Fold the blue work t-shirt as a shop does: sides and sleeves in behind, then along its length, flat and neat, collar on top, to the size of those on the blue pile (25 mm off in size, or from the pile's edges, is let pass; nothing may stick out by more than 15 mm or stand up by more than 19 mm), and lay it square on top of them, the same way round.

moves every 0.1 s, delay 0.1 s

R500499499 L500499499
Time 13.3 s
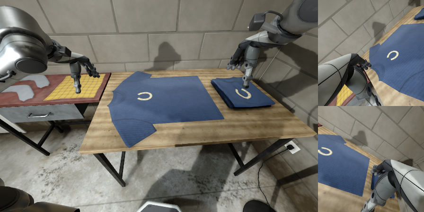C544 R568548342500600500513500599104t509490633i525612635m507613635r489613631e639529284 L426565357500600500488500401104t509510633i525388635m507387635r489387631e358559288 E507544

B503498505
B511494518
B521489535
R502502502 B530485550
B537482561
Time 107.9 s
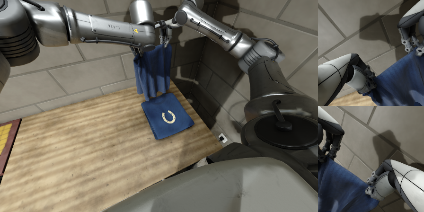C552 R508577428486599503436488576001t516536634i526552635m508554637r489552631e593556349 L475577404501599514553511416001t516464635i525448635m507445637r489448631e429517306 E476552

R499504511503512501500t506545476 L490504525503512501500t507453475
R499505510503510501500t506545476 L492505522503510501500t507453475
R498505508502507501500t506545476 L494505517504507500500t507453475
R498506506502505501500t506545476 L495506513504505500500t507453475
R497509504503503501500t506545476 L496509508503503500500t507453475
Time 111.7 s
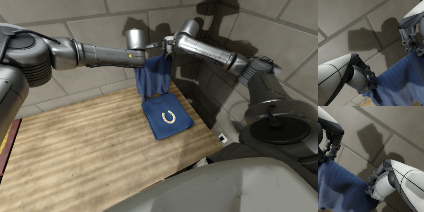C552 R510595429483597514454479586001t516536634i526553635m507554637r489552631e598568344 L473595412501597523533521408001t516464635i525448635m507445637r489448631e424532308 E476552

R505500486t506545476 L504501486t507453475e500498500
R505501486t506545476 L504502486t507453475
R505501486t506545476 L504501486t507453475
R505502487t506545476 L504502486t507453475
R504502487t506545476 L505503487t507453475
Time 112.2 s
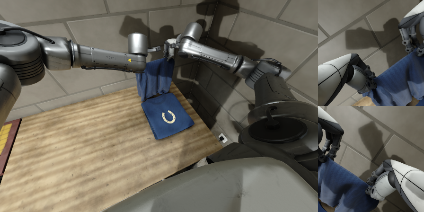C552 R513596422483597514454479587001t516536634i526553635m507554637r489552631e603568340 L476596406501597523533521408001t516464635i525448635m507445637r489448631e422530308 E476552

R504503487t506545476 L504504487t507453475
R505504487t506545476 L504504487t507453475
R505504487t506545476 L504504487t507453475
R504505487t506545476 L504504487t507453475e502501501
R504505488t506545476 L504505487t507453475
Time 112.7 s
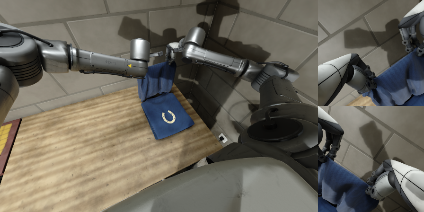C552 R516599416483597514454479586001t516536634i526553635m507554637r489552631e608569337 L478599400501597523533521408001t516464635i525448635m507445637r489448631e420531307 E476552

R504505488t506545476 L504506488t507453475
R504506488t506545476 L504507488t507453475
R504507488t506545476 L504507488t507453475
R504507488t506545476 L504507488t507453475
R503506489t506545476 L503506489t507453475
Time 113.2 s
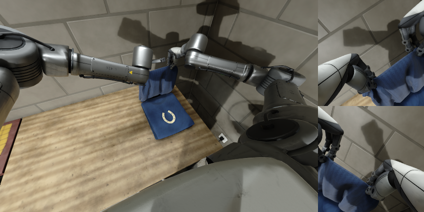C552 R518603411483597514454479587001t516536634i526553635m507554637r489552631e612571333 L481603394501597523533521408001t516464635i525448635m507445637r489448631e419532307 E476552

R503506490t506545476 L503506490t507453475
R502504493t506545476 L502505492t507453475
R501503494t506545476 L501503494t507453475
Rt506545476 L500501496t507453475
Rt506545476 Lt507453475
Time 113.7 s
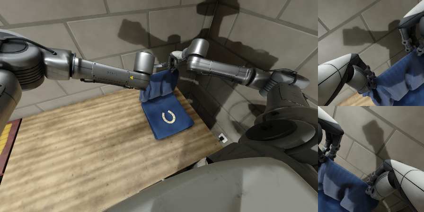C552 R519606408483597514454479587001t516536634i526553635m507554637r489552631e615572331 L482606391501597523533521408001t516464635i525448635m507445637r489448631e419534307 E476552

Rt506545476 Lt507453475
Rt506545476 Lt507453475
Rt506545476 Lt507453475
Rt506545476 Lt507453475
Rt506545476 Lt507453475
Rt506545476 Lt507453475
R500499498t506545476 Lt507453475
Rt506545476 Lt507453475
R500499498t506545476 L500499497t507453475
R501500496t506545476 L501500496t507453475e504499501
R501502494t506545476 L501502494t507453475
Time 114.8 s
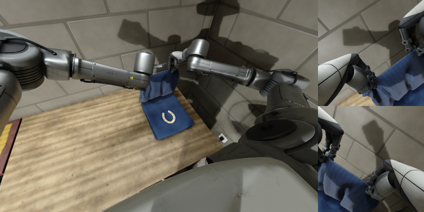C552 R520606407483598514454479586001t516536634i526553635m507554637r489552631e615572330 L482606391501597522533521408001t516464635i525448635m507445637r489448631e419534307 E476552

R502504492t506545476 L502504492t507453475
R503505491t506545476 L502506491t507453475
R503506490t506545476 L503507490t507453475
R503507489t506545476 L504508489t507453475
R504508489t506545476 L504508488t507453475
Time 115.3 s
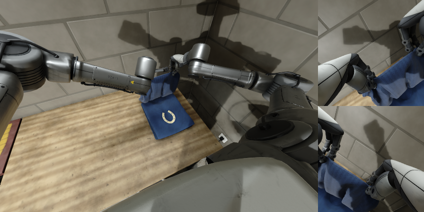C552 R521609404483597514454479587001t516536634i526553635m507554637r489552631e617573328 L484609387501597523533521408001t516464635i525448635m507445637r489448631e419535308 E476552

R504508489t506545476 L504508488t507453475
R504508488t506545476 L503508489t507453475
R503508489t506545476 L503508489t507453475
R503508489t506545476 L503508489t507453475e503504501
R503508489t506545476 L503508489t507453475
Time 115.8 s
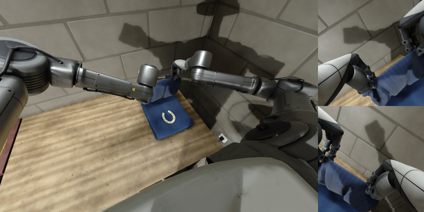C552 R523614399483597514454479586001t516536634i526553635m507554637r489552631e620575324 L486614382501597523533521408001t516464635i525448635m507445637r489448631e419538308 E476552

R504508489t506545476 L504507489t507453475
R504507489t506545476 L504507489t507453475
R504507489t506545476 L504508489t507453475
R504508489t506545476 L503508489t507453475
R503508489t506545476 L503509489t507453475
